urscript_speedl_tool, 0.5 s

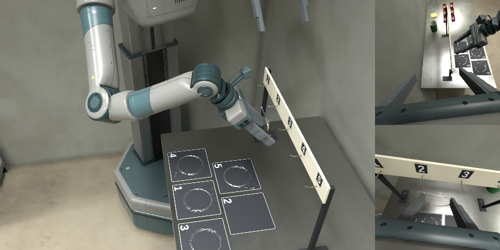R 206 775 838, 66 75 7, 11 0 -99, 75. L 271 563 1077, 20 83 -52, -96 7 -26, 128. Camera 976, -1 67 75, 100 2 0

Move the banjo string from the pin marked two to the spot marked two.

speedl(in_tool([-0.008, 0.001, -0.010, 0.00, 0.00, 0.00]), a=5) # right
rq_move(106) # right
speedl(in_tool([0.000, 0.001, 0.000, 0.00, 0.00, 0.00]), a=5) # left
rq_move(0) # left
